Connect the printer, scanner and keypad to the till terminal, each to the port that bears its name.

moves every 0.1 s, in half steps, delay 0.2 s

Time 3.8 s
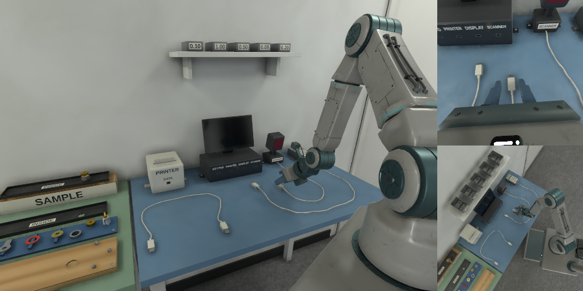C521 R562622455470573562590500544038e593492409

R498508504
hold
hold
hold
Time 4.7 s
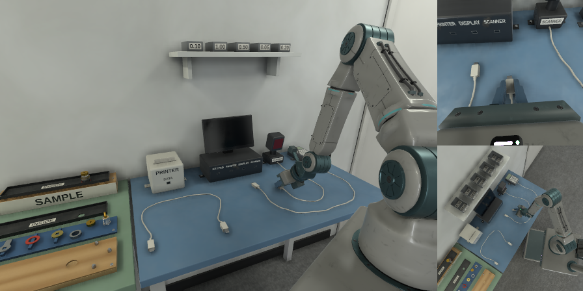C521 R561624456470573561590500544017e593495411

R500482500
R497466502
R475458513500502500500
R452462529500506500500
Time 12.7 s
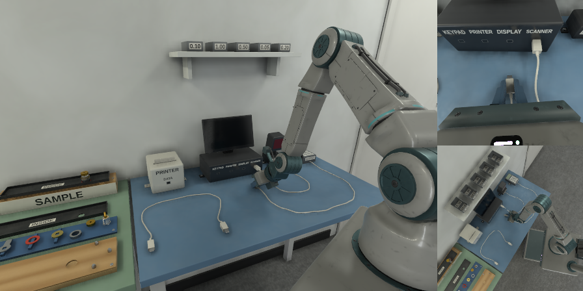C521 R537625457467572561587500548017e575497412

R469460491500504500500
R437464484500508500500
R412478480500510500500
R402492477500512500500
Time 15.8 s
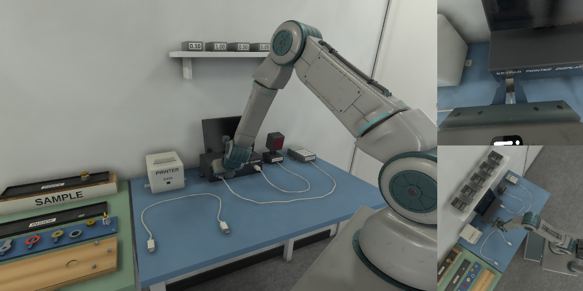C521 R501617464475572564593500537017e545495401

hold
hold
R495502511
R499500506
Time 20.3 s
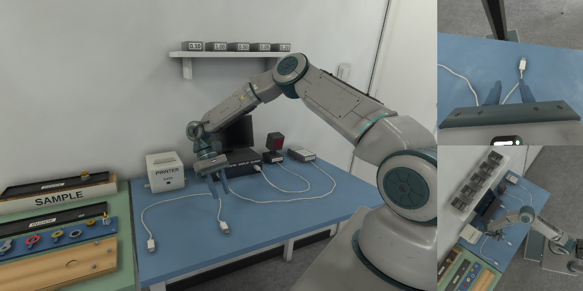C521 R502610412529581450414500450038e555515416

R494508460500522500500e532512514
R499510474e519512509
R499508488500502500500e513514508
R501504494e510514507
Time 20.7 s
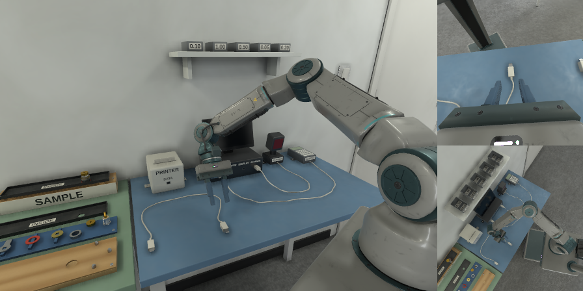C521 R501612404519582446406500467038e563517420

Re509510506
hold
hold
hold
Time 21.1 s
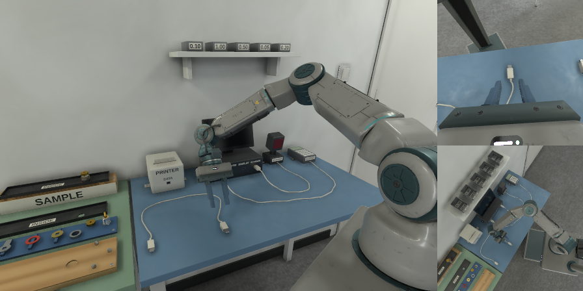C521 R501612403519582446406500467038e564519421

R503512490
R507524483
R510536473
R511542467
R509540469
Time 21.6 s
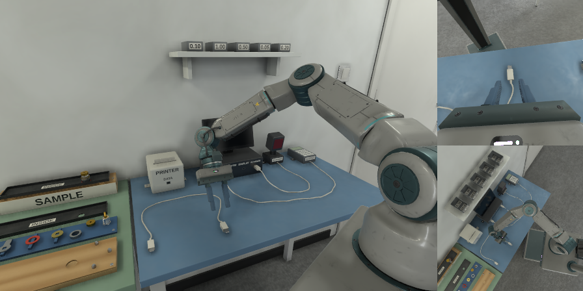C521 R502616401519582446406500467038e564521421

R508532477
R506522484
R503514490
hold
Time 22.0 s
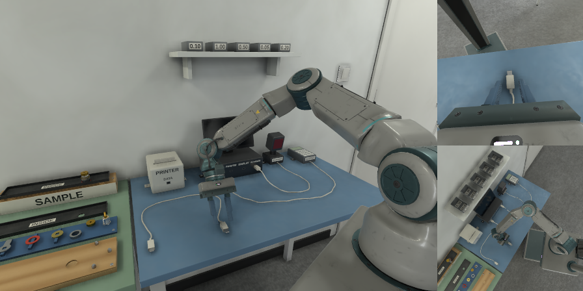C521 R504624395519582446406500467038e564524422

R502502499
hold
hold
R500498500500500500462
hold
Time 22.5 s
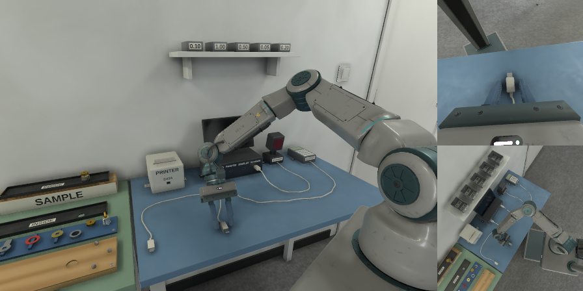C521 R504625394519582446406500467038e564524422

hold
hold
R500498500
R498482501
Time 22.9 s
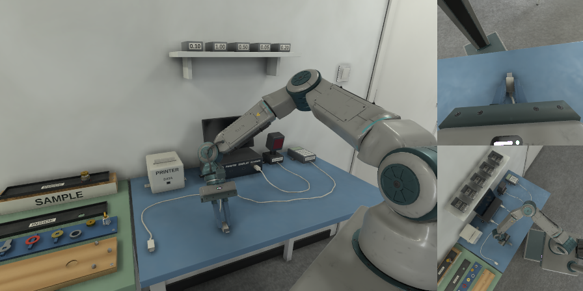C521 R504624394519582446406500467017e564524422

R495464504500496500500
R482458513500480500500
R469466522500460500500
R467480526500448500500
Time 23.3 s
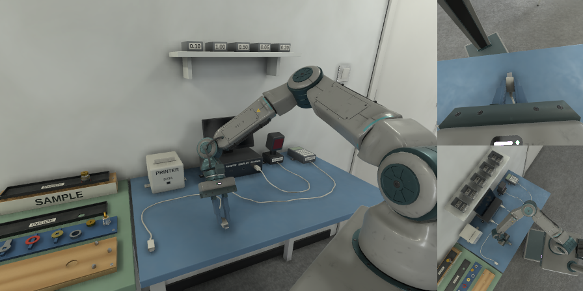C521 R503618396522582447408500461017e562521421

R475490523500442500500
R481496521500438500500
R479498522500438500500
R478500524500440500500
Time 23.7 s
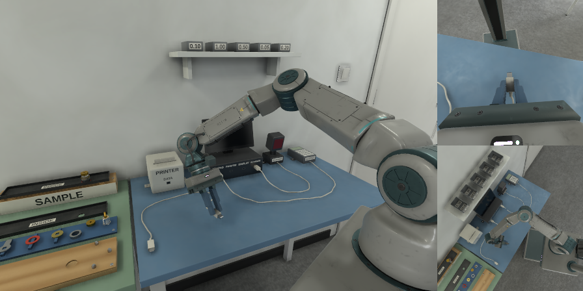C521 R497616401542582460431500427017e549524417

R479500525502440499500
R479500525502438499500
R476502525501438502500
R476502525501438502500e467506482
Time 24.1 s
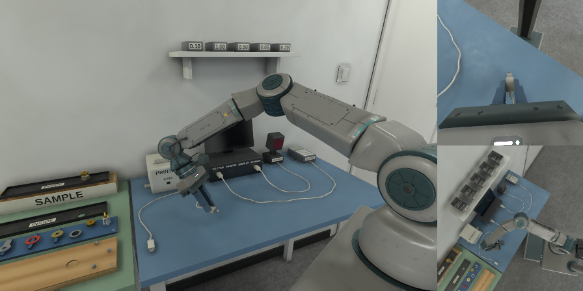C521 R492616406555582482470500405017e537526412

R476502525500440500500
R473502524500440500500
R472502525500438500500
R470500524501438502500
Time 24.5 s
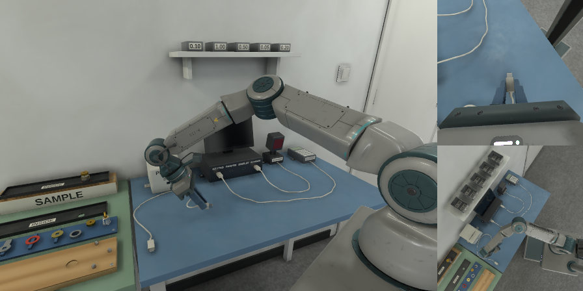C521 R487616411557582508514499401017e531527408

R470500524501440502500
R469502525500440500500
R469502525500438500500
R468502523501438502500e504488499
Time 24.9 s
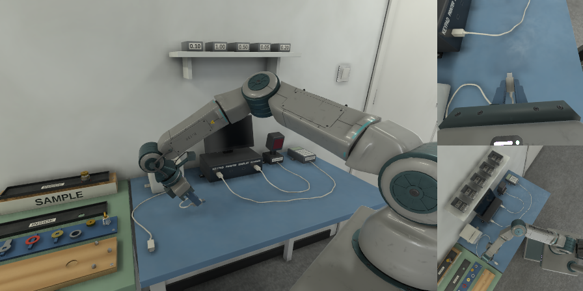C521 R480616417548582532556499417017e528524405

R466500522501440502500e510488503
R466502522500440500500e511490505
R466502522500440500500
R466502522500438500500
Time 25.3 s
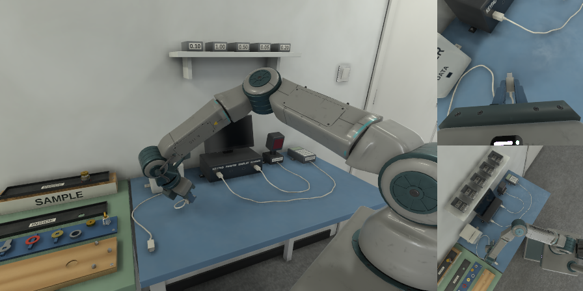C521 R473617422529582550587500450017e530522405

R465500520501438502500
R467502519500440500500
R468500521500440500500
R463500524500440500500e533494518
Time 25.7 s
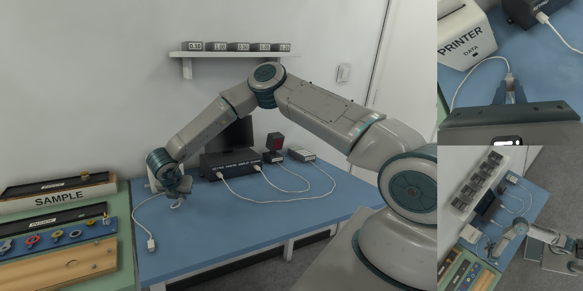C521 R466617426504582557600500493017e534518407

R462502525500442500500e531500519
R463502531501456502500e522508516
R469500535501474502500
R479500530498490501500
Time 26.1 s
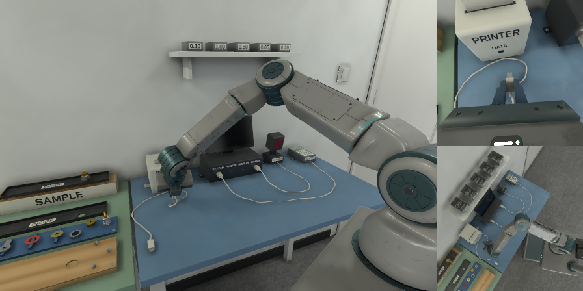C521 R458618431482582555595499533017e539518410

R490500520
hold
R498500504
R498500501
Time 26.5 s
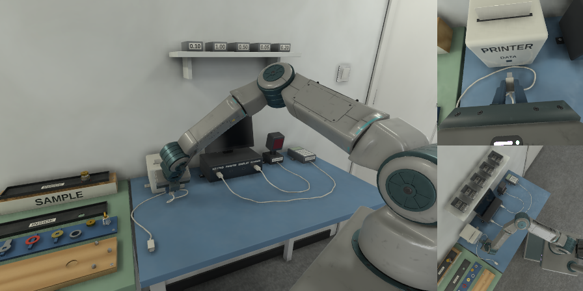C521 R455618436479582553593500537017e540519411

hold
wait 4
R499496506
R498492514
R496492518
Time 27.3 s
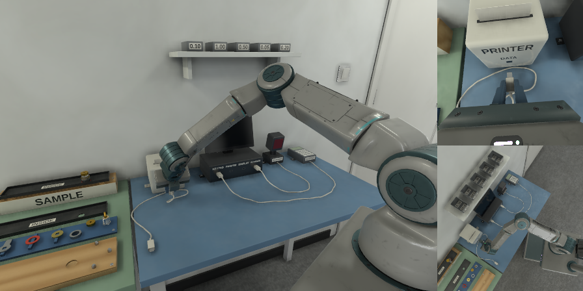C521 R455618436479582553593500537017e539519411

R496494518
R494498516
R495500514
R495500511
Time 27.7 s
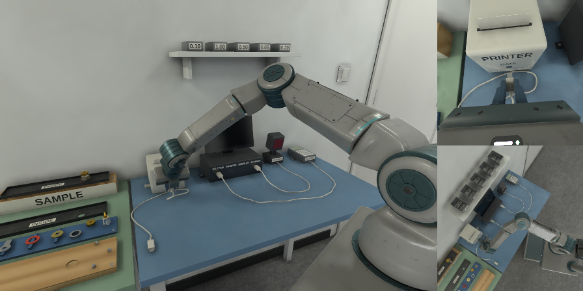C521 R454616440479582553593500537017e540519411

R497500510
R497500510
R497500510
hold
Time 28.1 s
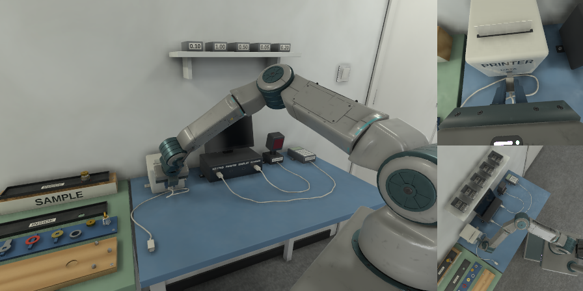C521 R453616442479582553593500537017e539520411

hold
R499500508
R495502514
R494502516
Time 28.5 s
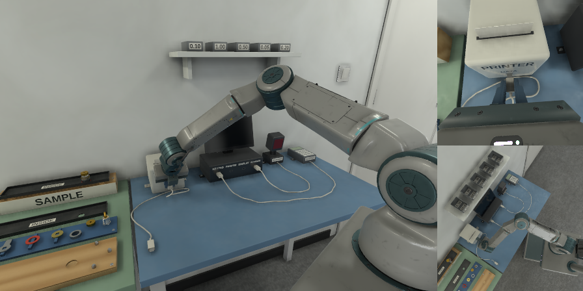C521 R453617443479582553593500537017e539521411

R494504516
R494504519
R494506522
R492506520
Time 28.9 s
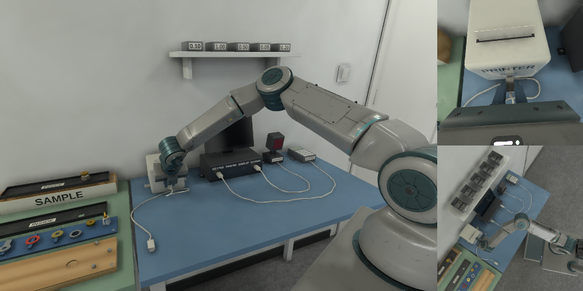C521 R452617444479583552593500537017e539522411

hold
hold
R497502510
R499500506
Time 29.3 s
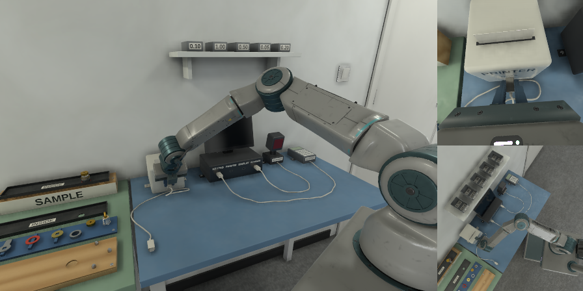C521 R452617445479582553593500537017e539522411

R501498502
R502498499
R503498498
hold
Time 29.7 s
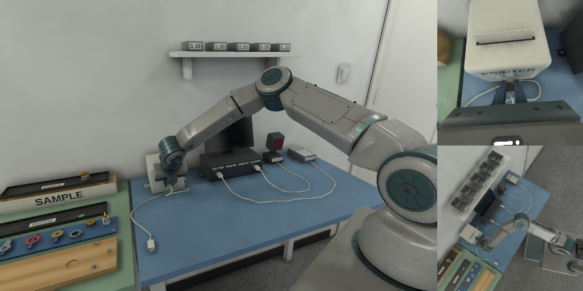C521 R452617445479582553593500537017e539521411

hold
R502498499500500500521
hold
hold
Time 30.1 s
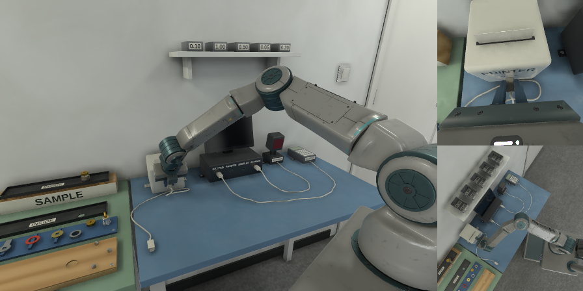C521 R452617445478582553593500537022e539521411

hold
R504492495
R507476485e510484500
R508464474500510500500
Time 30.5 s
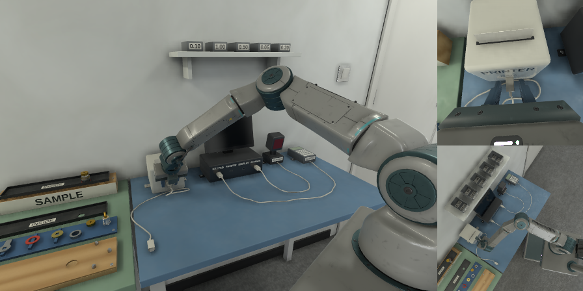C521 R452616444479582553593500537038e539520411

R509464461499528498500
R506472457499544498500
R506484464500554500500
R506490471500560500500
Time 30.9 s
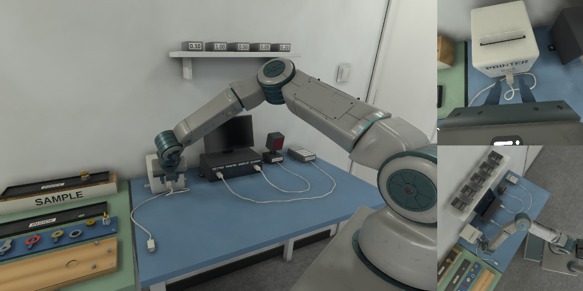C521 R454609437489582556598500520038e536516408

R507494473500562500500
R506496471500560500500e450530475
R506500471499560498500
R505500469499560498500
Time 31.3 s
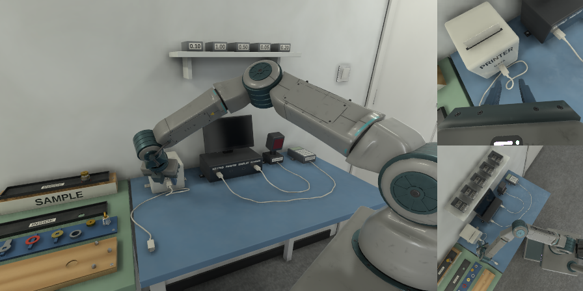C521 R455607431513582555597500476038e526519402

R504500468500560500500
R504500468502560499500
R502500469502560499500
R500504466500560500500
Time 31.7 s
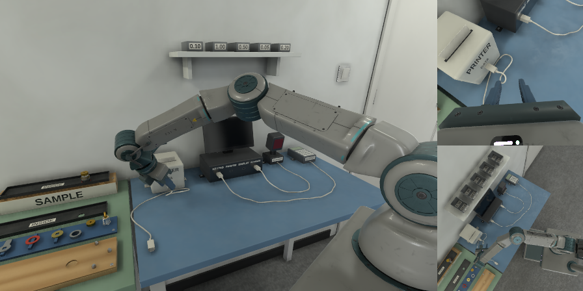C521 R456607425536582544577500436038e517527395

R500504466500560500500
R500502466500560500500
R498502467500560500500
R497502465500560500500
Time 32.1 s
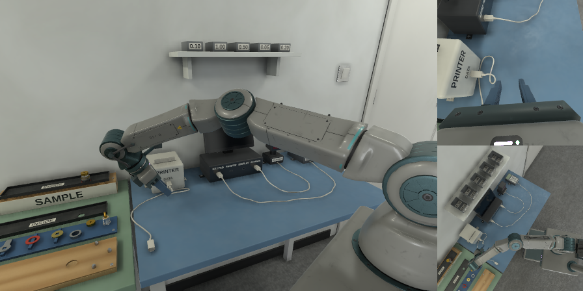C521 R456608417552582524542500409038e509536389

R497504465499560498500
R497504465499560498500
R496504464500558500500
R494502465500558500500
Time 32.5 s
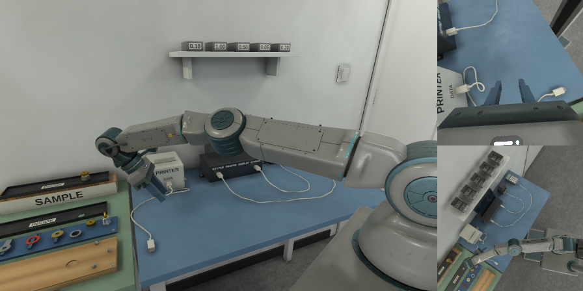C521 R455608410558582499498500400038e504546382

R493500466500560500500
R491504464498560501500
R491502467498560501500
R492500469500560500500
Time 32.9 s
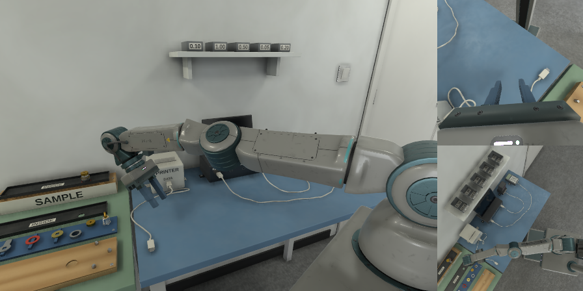C521 R453609402552582475456500410038e503550382

R488502467500562500500
R490502465500562500500
R489504464498562501500e550462560
R488504459498552501500
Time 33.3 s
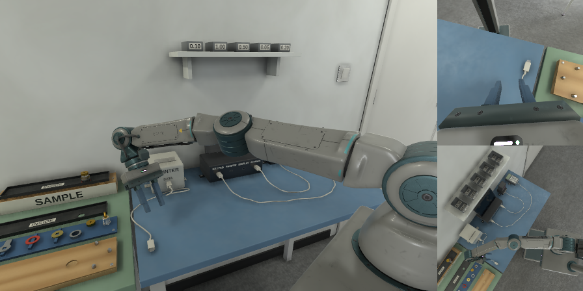C521 R451610395536582455421500438038e513545395

R488508457500536500500
R492510461500520500500
R497510475
R500508490
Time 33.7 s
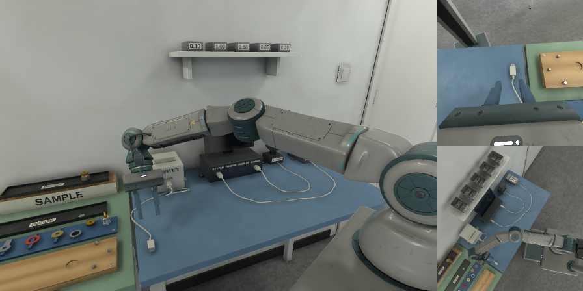C521 R449611386522582447407500462038e520540401

R500504497
hold
hold
R502500499500502500500
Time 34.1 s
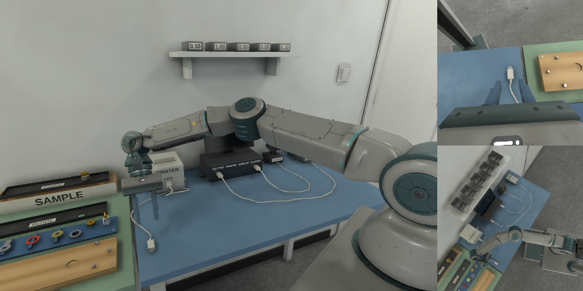C521 R449612385521582447407500463038e520540402

hold
hold
R503512493
R506524484
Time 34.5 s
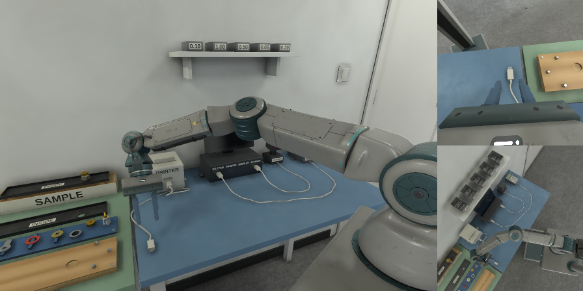C521 R449612385521582446407500464038e520540402

R511538475
R511544470
R510542473
R508532477500502500500
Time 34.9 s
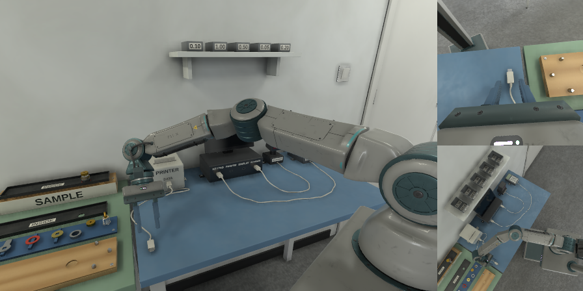C521 R451621379521582446407500464038e521542403

R507522485
R503514490
R502506496
hold
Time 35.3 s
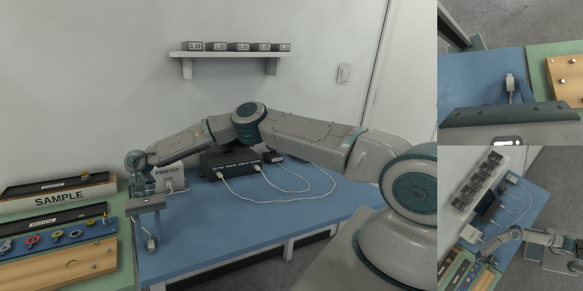C521 R452625376520582446406500465038e522544404

hold
hold
R500500500500500500462
hold
hold
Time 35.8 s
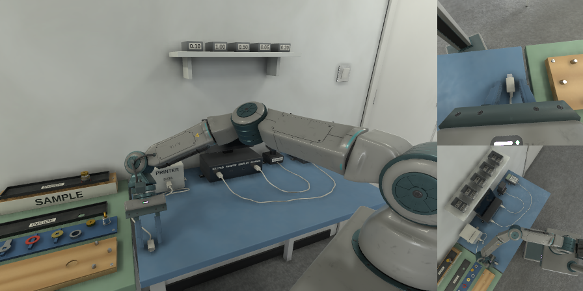C521 R452625376520582446406500465038e522543404

hold
R500496500
R501480502
R507462507500498500500
R528450525500494500500
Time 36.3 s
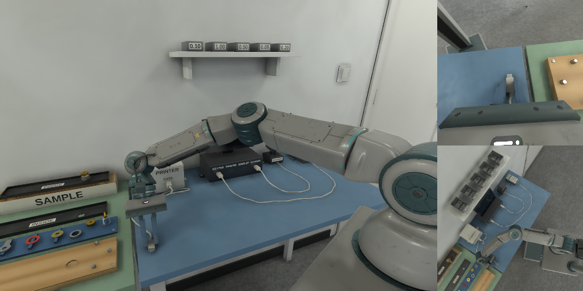C521 R452624376520582446406500465017e522542404

R547450545500484500500
R558464557500466500500
R561478557499448498500
R555488552499440498500
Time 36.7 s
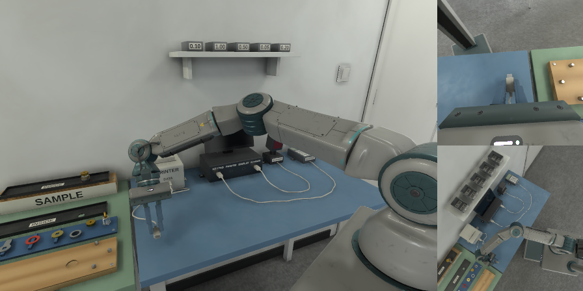C521 R459614383524582448410500457017e528536407

R549492548500438500500
R546494546502438499500
R544494547502438499500
R544492547502438499500
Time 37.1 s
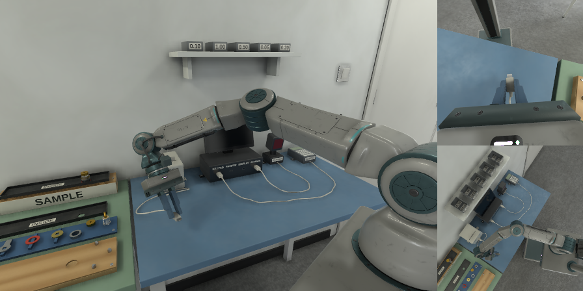C521 R471612394544582463436499423017e527534407

R545494549500438500500
R542494548500438500500
R539494548500438500500
R539496548500438500500
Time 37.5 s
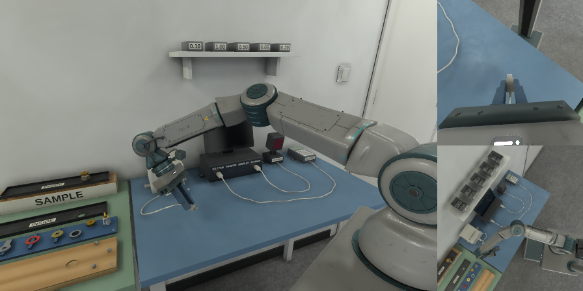C521 R480611404556582486477500403017e529529407

R541498550502440499500e533476515
R538500549502440499500
R537500548500440500500
R537502548500438500500
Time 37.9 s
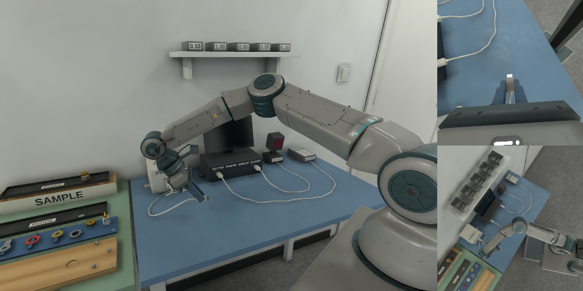C521 R488610414557582512522500402017e536524410

R537504548500438500500
R534504547500440500500
R533506545500440500500e559472517
R532508544500440500500e562476517
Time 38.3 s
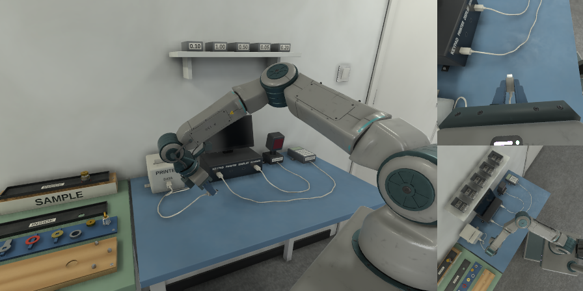C521 R497611426543582538567500425017e546516413

R530508545500440500500e565474515
R530508545500440500500e567472511
R530510542500440500500e573474509
R532510541500438500500e577478508
